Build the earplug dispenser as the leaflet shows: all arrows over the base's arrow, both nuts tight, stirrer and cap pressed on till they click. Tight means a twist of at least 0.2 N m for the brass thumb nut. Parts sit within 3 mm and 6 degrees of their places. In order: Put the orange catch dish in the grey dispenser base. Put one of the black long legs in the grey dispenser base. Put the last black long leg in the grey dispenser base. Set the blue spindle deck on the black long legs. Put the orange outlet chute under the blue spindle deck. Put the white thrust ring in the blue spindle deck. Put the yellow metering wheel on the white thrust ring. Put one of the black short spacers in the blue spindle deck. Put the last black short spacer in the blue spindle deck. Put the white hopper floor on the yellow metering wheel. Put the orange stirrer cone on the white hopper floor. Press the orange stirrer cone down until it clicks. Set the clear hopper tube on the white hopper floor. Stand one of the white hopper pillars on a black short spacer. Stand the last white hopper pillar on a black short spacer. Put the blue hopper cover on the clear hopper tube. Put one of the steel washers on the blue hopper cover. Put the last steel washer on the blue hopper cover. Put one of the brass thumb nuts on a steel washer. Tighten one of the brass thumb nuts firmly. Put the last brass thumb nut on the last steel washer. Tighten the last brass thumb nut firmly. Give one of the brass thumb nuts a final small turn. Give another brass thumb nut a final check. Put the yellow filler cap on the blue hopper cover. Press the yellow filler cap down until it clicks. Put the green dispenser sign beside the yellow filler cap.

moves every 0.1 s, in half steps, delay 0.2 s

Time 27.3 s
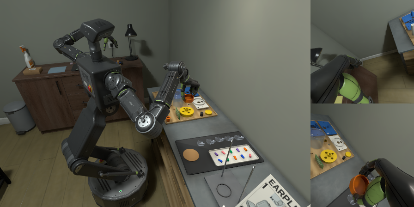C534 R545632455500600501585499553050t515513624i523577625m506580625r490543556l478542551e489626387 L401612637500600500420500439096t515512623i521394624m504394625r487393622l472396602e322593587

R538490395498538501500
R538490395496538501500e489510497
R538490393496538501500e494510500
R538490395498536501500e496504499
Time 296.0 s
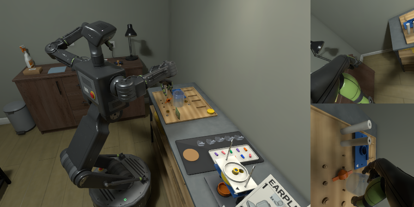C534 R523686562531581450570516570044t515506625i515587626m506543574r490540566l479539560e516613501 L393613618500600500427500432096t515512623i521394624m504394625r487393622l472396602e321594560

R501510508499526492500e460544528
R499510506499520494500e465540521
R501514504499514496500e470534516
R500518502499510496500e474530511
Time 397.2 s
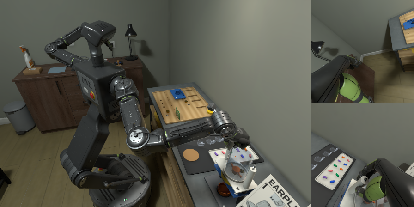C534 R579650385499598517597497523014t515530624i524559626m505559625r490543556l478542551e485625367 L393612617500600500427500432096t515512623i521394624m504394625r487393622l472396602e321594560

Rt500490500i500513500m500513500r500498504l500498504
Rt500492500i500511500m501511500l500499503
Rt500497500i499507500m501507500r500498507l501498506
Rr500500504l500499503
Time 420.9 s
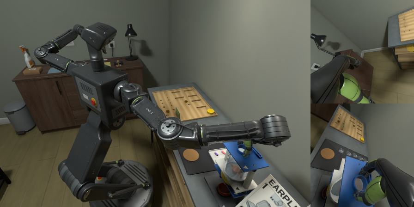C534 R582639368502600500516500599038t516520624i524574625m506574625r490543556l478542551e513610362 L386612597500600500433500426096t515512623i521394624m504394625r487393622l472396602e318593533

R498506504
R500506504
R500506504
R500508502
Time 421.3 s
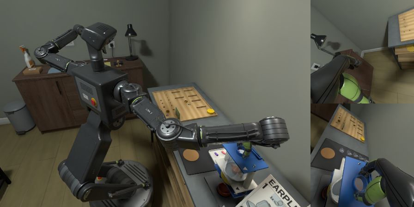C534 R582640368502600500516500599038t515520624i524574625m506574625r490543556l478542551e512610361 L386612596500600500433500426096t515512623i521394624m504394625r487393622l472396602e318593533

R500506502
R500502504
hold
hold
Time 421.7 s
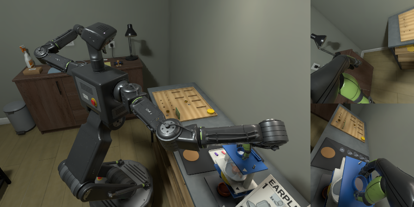C534 R582642368502600500516500599038t516520624i524574625m506574625r490543556l478542551e512611361 L386612596500600500433500426096t515512623i521394624m504394625r487393622l472396602e318593533

hold
Rt501510498i499495499m500495499
Rt500501500i500500501m500499500
Rt500498500i500502500m500502500
Rt500496500i500504500m500504500
R500500502t500493500i500508500m500508500r500499502l500499501
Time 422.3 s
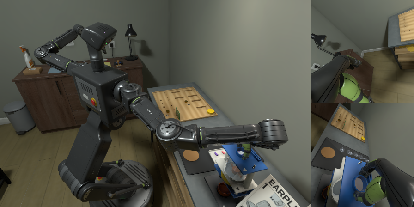C534 R582642368502600500516500599041t515518625i524575626m506575626r490543556l478542551e512611361 L386612597500600500433500426096t515512623i521394624m504394625r487393622l472396602e319593533

Rt500493500i500508500r500497503l501497503
Rt500493500i500504500m500504500r500498506l500499504
Ri500502500r500499504l500499503
Rr500500503l500501504
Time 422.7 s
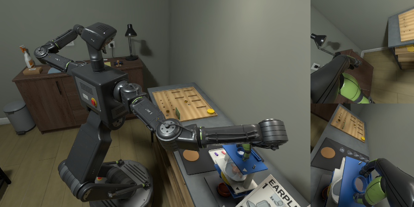C534 R582642368502600500516500599055t515512624i524582626m506582626r490540559l478539553e512611361 L386612597500600500433500426096t515512623i521394624m504394625r487393622l472396602e319593533

Rr500501504l501499504
R500494502t500501500m500499500r500500505l501499504
R500484502t500509499i500497499m500496499r500500503l501499502
R500472502t501516498i500493499m500493498r500500498l500501498
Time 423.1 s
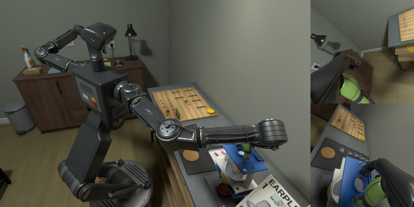C534 R582642368502600500516500599058t515510624i524583626m506582626r490541563l478539558e512611361 L386612597500600500433500426096t515512623i521394624m504394625r487393622l472396602e319593533

R500464504t501521497i499490499m500491498l501500497
R500468504t500495501i500502501m500503501r500500501l500500501
Ri500505501r500500502l500500502
Rl500500502
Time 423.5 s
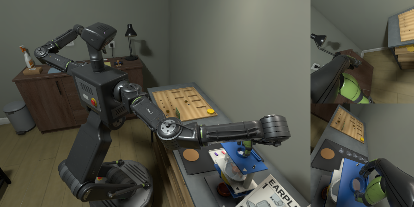C534 R582636368502600500516500599033t516527622i523575625m506574624r490541563l479539557e513609362 L386612597500600500433500426096t515512623i521394624m504394625r487393622l472396602e319593533

Rr500500501l500500501
R500498502
hold
hold
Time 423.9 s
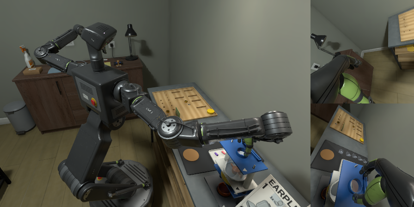C534 R582635368502600500516500599054t515512625i523581626m506581626r490541566l479539559e514609362 L386612597500600500433500426096t515512623i521394624m504394625r487393622l472396602e318593533

Rt500497500i500504500m499496498
Rt500490501i497512501m499479488
Rt500484500i495518500m499466469
Rt500482499i493517499m500469460
Rt500484498i494511498m501483462
Ri496506498
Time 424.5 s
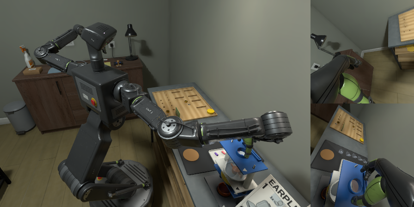C534 R582635368502600500516500599059t515500625i520596626m505553605r490541566l479539559e514609362 L386612597500600500433500426096t515512623i521394624m504394625r487393622l472396602e318593533

hold
Ri500502499m500500497
hold
R500496502t500510501i500495501
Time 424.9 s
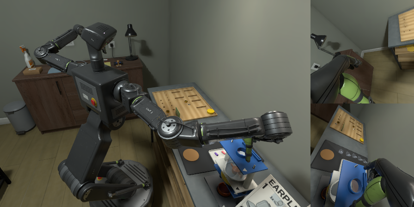C534 R582635368502600500516500599071t515488623i515605624m506543575r490541566l479539559e514609362 L386612597500600500433500426096t515512623i521394624m504394625r487393622l472396602e318593533

R498484502t500516501i500488501
R499468506t500515499
R498454518500502502500t500511494i500493499e502480504
R495452535500506500500t500511487i500493490e489474495 Le500502502
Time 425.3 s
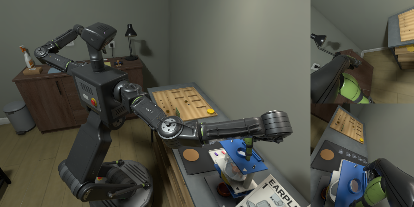C534 R582632368502600500516500599051t515502624i515592626m506544574r490541566l479539559e514608363 L386612596500600500433500426096t515512623i521394624m504394625r487393622l472396602e319593533

R494470561498510500500t501511484i500490485e470484485
R492498583500514500500t501511488i501489483e462498478
R491520597500516500500t501512493i501490489
R491536601502516500500t501510498i502490496
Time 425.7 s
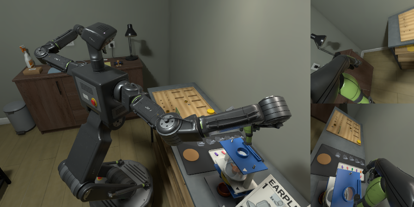C534 R581626378502600499522501598033t516514610i515581615m506544574r490541566l479539559e510605360 L386612597500600500433500426096t515512623i521394624m504394625r487393622l472396602e318593533

R492544605502516502500t501505499i501494499
R492544603502518500500t500501500i500495500
R491544601502518500500t500499500i500497500
R489544599502518500500i500498500
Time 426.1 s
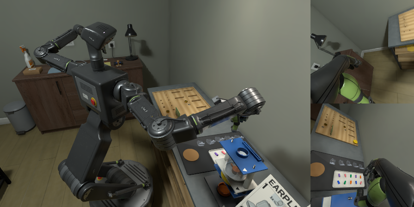C534 R579634399501600499533501594018t517524606i517571608m506544574r490541566l479539559e504606357 L386612597500600500433500426096t515512623i521394624m504394625r487393622l472396602e318593533

R491544601502516500500t500498500
R492544603502516500500t500503499i501496499m500500499r500500499l500500499
R492544603500516500500t500501500i500499500m501500500r500500501l501500500
R492544603500516500500t500504499i500497499m500500499r500500499l500500499
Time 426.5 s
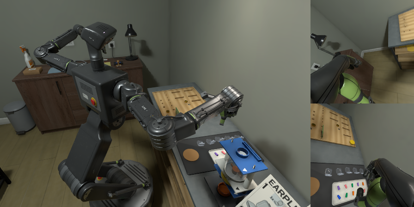C534 R577644420501600499545500589018t517523607i517569608m506544574r490541566l479539559e506605358 L386612597500600500433500426096t515512623i521394624m504394625r487393622l472396602e318593533

R492544603502518498500t500501500i499502500m500500501r500500501l500500501
R491544601502518498500
R491542601500516500500
R492542603500516500500
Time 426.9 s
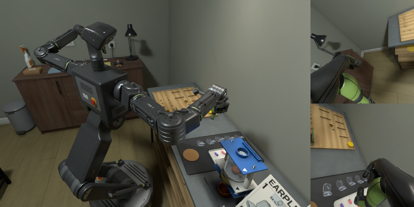C534 R574655445501600499557500582015t517526606i517568607m506544574r490540566l478539560e516604364 L386612597500600500433500426096t515512623i521394624m504394625r487393622l472396602e318593533

R491544601502518500500
R489544601502518500500
R491544601500516500500
R491542601500516500500
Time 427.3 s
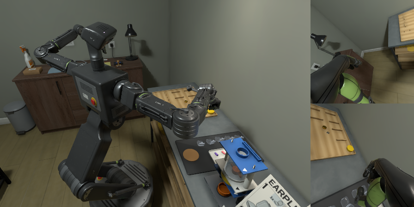C534 R572664467500600499567500574015t517526606i517569607m506544575r490541566l478539560e530610377 L386612597500600500433500426096t515512623i521394624m504394625r487393622l472396602e318593533

R491542599500518500500
R490542601500518500500
R490544603500516500500
R490544601500516500500e532538607
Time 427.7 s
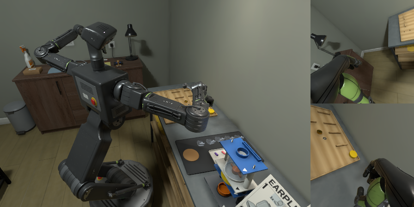C534 R571673486500600499575501567015t517526606i517569607m506544575r490541566l478539560e543620396 L386612597500600500433500426096t515512623i521394624m504394625r487393622l472396602e318593533

R489544599500518498500
R490542601502518498500
R490542601502516500500
R491542599500516500500
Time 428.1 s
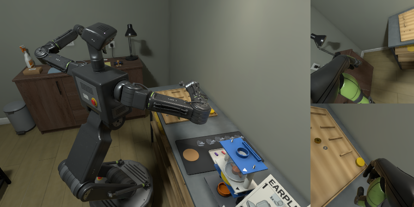C534 R569682508500600499582501557015t517526606i517569607m506544575r490541566l478539560e548628420 L386612597500600500433500426096t515512623i521394624m504394625r487393622l472396602e319593533

R490544601500516500500
R491544597500516500500
R491542591502516500500
R492538583502514498500
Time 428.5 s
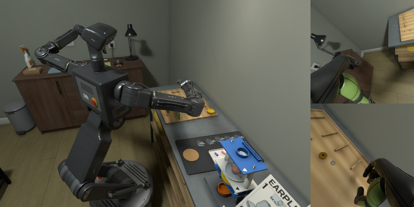C534 R566693533499600499589502545015t517526606i517569607m506544575r490541566l478539560e545636445 L386613597500600500433500426096t515512623i521394624m504394625r487393622l472396602e319593533

R494534567500510498500e462514582
R495532551500508500500e466506563
R497528530502506500500
R498522516
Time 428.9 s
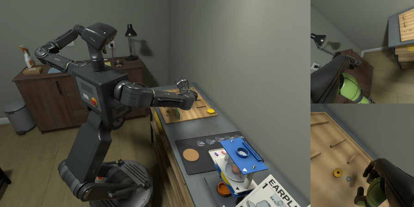C534 R565701548499600498593501538015t517526606i517569607m506544575r490541566l478539560e537639464 L386613598500600500433500426096t515512623i521394624m504394625r487393622l472396602e318593533

R500512504
hold
hold
hold
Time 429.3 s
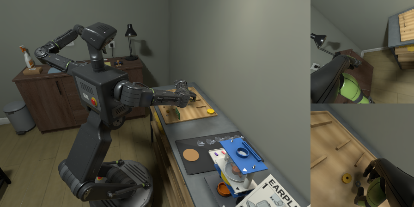C534 R564705551499600499593501536015t517526606i517569607m506544575r490541566l478539560e534641467 L386613597500600500433500426096t515512623i521394624m504394625r487393622l472396602e318593533

hold
hold
R499498494
hold
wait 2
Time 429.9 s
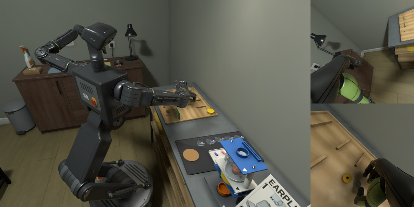C534 R564705551499600499593501536015t517526606i517569607m506544575r490541566l478539560e535641466 L386613597500600500433500426096t515512623i521394624m504394625r487393622l472396602e318593533

R502510498
R502522498500502498500
R500524496
R500516498
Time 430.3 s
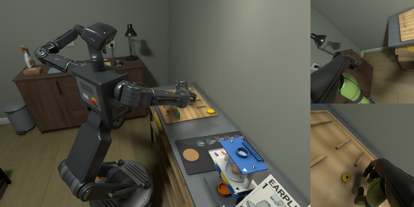C534 R564707551499600499593501536015t517526606i517569607m506544575r490541566l478539560e534642467 L386613597500600500433500426096t515512623i521394624m504394625r487393622l472396602e318593533

R502508498
hold
hold
R500500496i500500501
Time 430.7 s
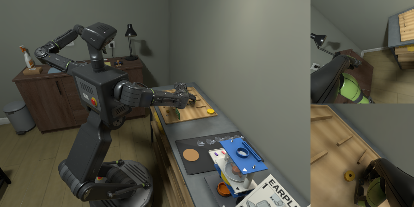C534 R564710551500600499594500535015t517526606i517568607m506544575r490541566l478539560e533643467 L386613597500600500433500426096t515512623i521394624m504394625r487393622l472396602e318593533

hold
R500502496
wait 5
Rt500505500i500496501
hold
Ri500495500
Ri501495500
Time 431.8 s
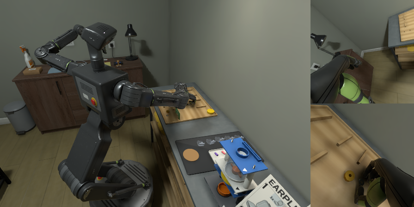C534 R565710551501600499594500535010t517530606i517565607m506544575r490541566l478539560e533643467 L386613597500600500433500426096t515512623i521394624m504394625r487393622l472396602e318593533

Ri501495500
R500500498t500497501
Ri500496501
Rt500496500i500496501
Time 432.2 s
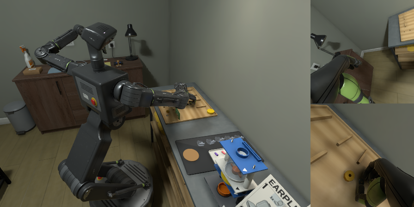C534 R565710551501600499594500535007t517530606i518560607m506544575r490541566l478539560e533643467 L386613597500600500433500426096t515512623i521394624m504394625r487393622l472396602e318593533

R498502496i500496501
Ri500495500
Ri500495500
Ri500495500
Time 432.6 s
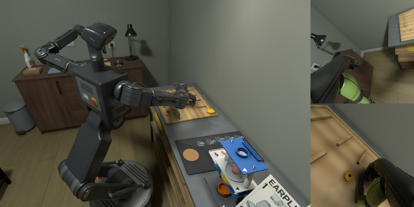C534 R565710551501600499594500535008t517527606i518557608m506544575r490541566l478539560e533643467 L386613597500600500433500426096t515512623i521394624m504394625r487393622l472396602e318593533

R500502498i500499500
Rt500503499i500499499m500500498r500500499l501500499
Rt501505498i501498498m500500497r500500497l501500497
Rt501505499
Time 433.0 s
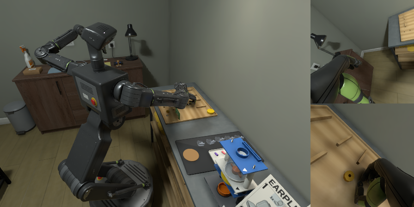C534 R565710551500600499594500535007t517527606i519555607m506544574r490541566l479539560e533643467 L386613597500600500433500426096t515512623i521394624m504394625r487393622l472396602e318593533

R500500498m500500497r500500497
Rm500500497r500500497l500500497
Rt500502498i500495498m500500497
Rm500500497r500500497
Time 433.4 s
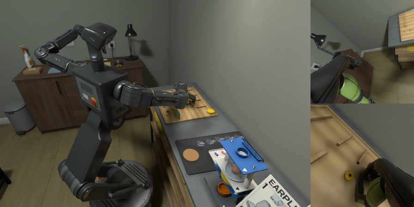C534 R564710551500600499594500535006t518529607i519556608m506544570r490540563l479539557e533643467 L386613597500600500433500426096t515512623i521394624m504394625r487393622l472396602e318593533

Rm500500497r500500497l500501498
R502494496
R500488496m500500497r500501498
R500484498t500501499m500501498l500501499
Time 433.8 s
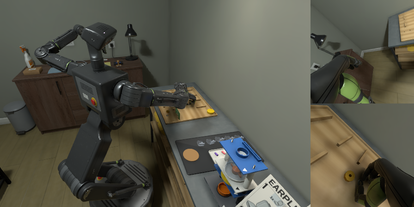C534 R564709551500600499594500535006t517529607i518556608m506544567r490540559l479540554e533643467 L386613597500600500433500426096t515512623i521394624m504394625r487393622l472396602e318593533

R500480498t500500499i501497498m500501499
R500482498m500500501r499501501l500500501
Ri501496498m500500502
R500496498r500500502
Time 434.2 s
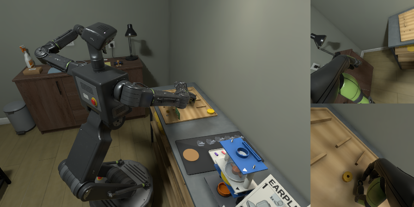C534 R564706551500600499594500535006t517528606i519556608m506544566r490542559l478541553e534642466 L386613597500600500433500426096t515512623i521394624m504394625r487393622l472396602e318593533

hold
hold
R502486498
R502474498
R502458496
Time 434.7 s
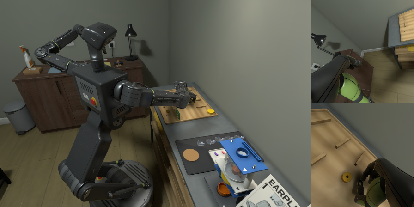C534 R564706550500600499594500535007t517528607i519555608m506544567r490541560l478540554e534642466 L386613597500600500433500426096t515512623i521394624m504394625r487393622l472396602e318593533

R503450486
R507444465
R509446443
R511450421e541474420
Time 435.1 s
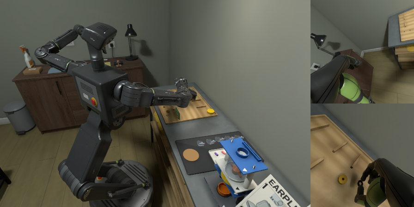C534 R565695548501600499594500535007t517528607i519555608m506544567r490541560l478540554e538638462 L386613597500600500433500426096t515512623i521394624m504394625r487393622l472396602e318593533

R511454407
R512458398m500500501
R512462398t499502499
R510464397m500500499r500500499
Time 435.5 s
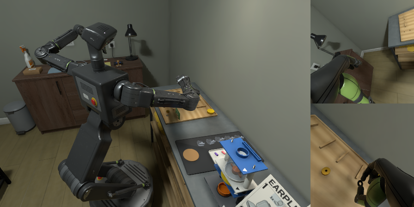C534 R568685529501600499594499535007t517528607i519555608m506544567r490541560l478540554e546633443 L386613597500600500433500426096t515512623i521394624m504394625r487393622l472396602e318593533

R512464396500498500500t500504498i501495497r500501498l500501499
R512464396m500500498
R512464396l500501498
R512464396i501494497m500500499r499500499
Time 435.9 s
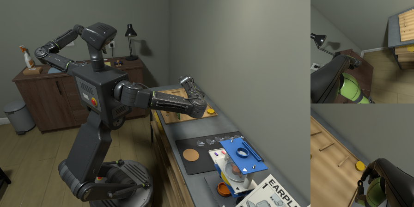C534 R570678507501600500593499536006t517529607i519556608m506544566r490542559l478541553e548629421 L386613597500600500433500426096t515512623i521394624m504394625r487393622l472396602e318593533

R512464398
R511464401
R512462398
R513464400
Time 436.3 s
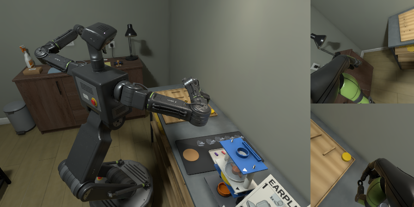C534 R572671488501600500593499536006t517530607i519556609m506544565r490542558l478541552e544621399 L386613597500600500433500426096t515512623i521394624m504394625r487393622l472396602e318593533

R512464398
R511464401
R513462400t500501499i500495498
R513464400500500500500m500500501r500500501l501499501
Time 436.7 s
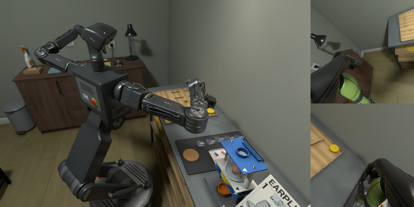C534 R575664466501600500593499536006t517530607i519556609m506544565r490542558l478541552e533612380 L386612597500600500433500426096t515512623i521394624m504394625r487393622l472396602e318593533

R513464400m500500502r500500502l501499502e430472434
R513462400e426474441
R513464402500500500500m500500502e427476449
R513464400e430476458
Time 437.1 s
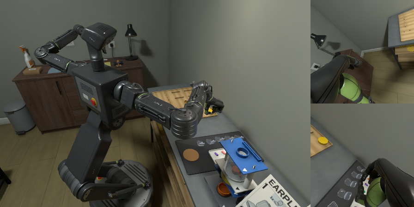C534 R577656445501600500593499536006t517529607i518556609m507544566r490542559l479540553e518605365 L386612597500600500433500426096t515512623i521394624m504394625r487393622l472396602e318593533

R513462402e432486462
R513464402
R513464400
R513466402
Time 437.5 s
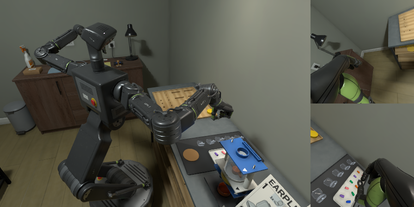C534 R579648423501600500593499536006t517529607i518556609m507544568r490542560l479540554e503601357 L386612597500600500433500426096t515512623i521394624m504394625r487393622l472396602e318593533

R513464402
R513464402
R513464402
R515464404
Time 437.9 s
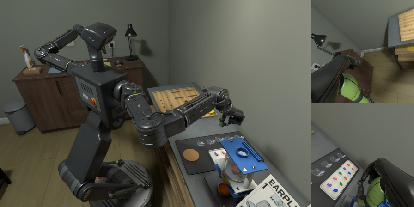C534 R582640401501600500593499536006t517529607i518556609m507544568r490542560l479540554e493600354 L386612597500600500433500426096t515512623i521394624m504394625r487393622l472396602e318593533

R513464404
R513464402498500498500
R513464402
R513472400
